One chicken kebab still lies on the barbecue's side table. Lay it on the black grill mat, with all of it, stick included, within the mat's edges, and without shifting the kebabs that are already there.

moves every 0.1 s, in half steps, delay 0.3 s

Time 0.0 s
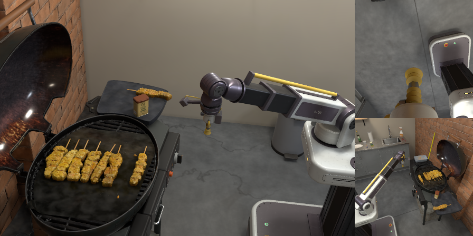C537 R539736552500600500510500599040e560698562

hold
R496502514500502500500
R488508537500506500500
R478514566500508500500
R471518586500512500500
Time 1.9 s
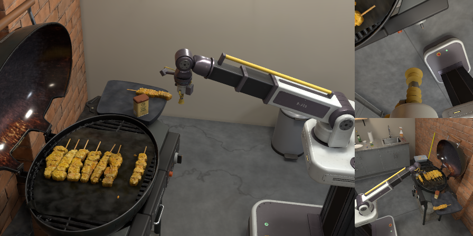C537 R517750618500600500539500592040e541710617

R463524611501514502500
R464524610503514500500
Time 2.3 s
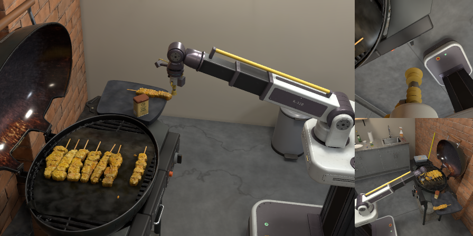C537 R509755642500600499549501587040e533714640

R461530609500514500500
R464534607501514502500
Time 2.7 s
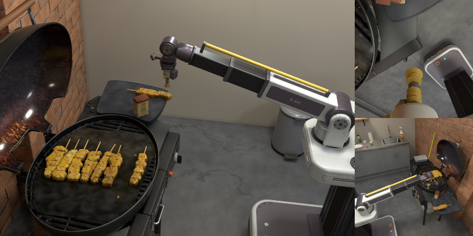C537 R503760661500600500556500583040e527717654

R465546604500514500500
R465550601503516500500
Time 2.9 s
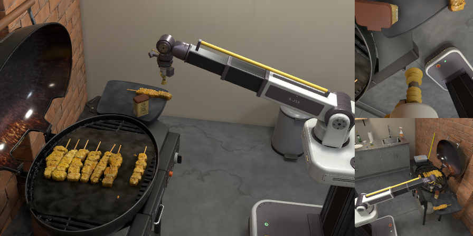C537 R499763671500600500559500580040e524720663

R469552596501516502500
R470552588500514500500
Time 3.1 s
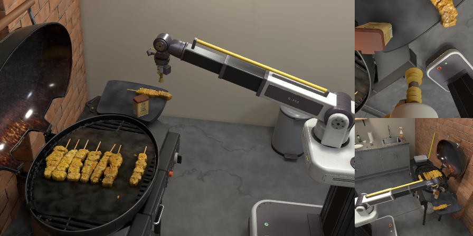C537 R495768684500600499564500577040e518725676

R474546574500512500500
R479538557500510500500
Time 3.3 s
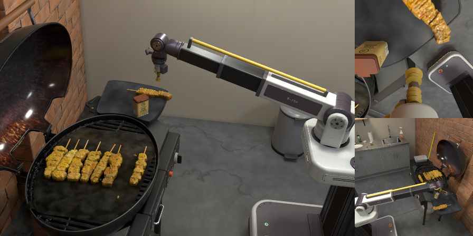C537 R493772691500600500567500574040e517727681

R487526538500508500500
hold
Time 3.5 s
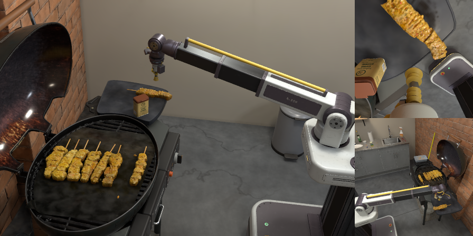C537 R490777699500600500570500571040e514731689

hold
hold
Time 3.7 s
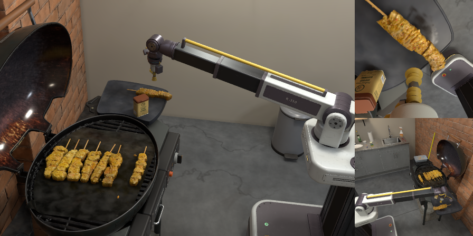C537 R488780704500600500573500569040e511735694

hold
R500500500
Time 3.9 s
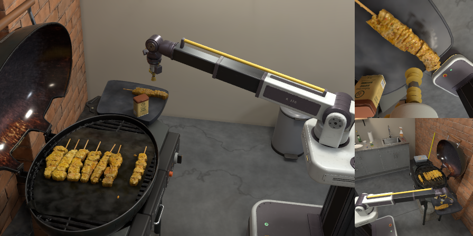C537 R488782706500600499574500568040e510736696

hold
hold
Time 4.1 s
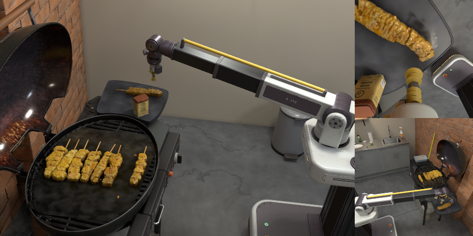C537 R488781706500600500574500568040e511736696

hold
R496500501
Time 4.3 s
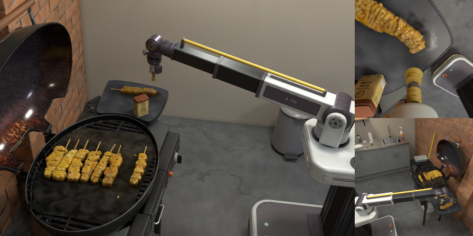C537 R488781706500600500574500568040e511736696

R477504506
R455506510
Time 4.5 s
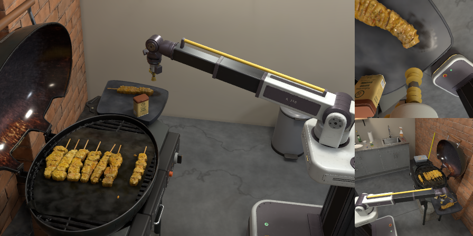C537 R488781706500600500574500568040e511736696

R439510513
R433508512
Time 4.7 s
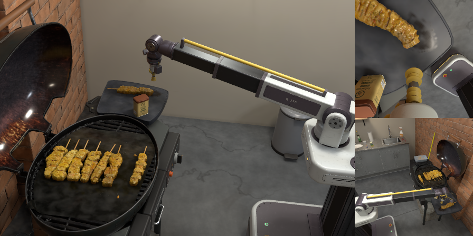C537 R487781706500600500574500568040e510736696

R433508512
R434508514
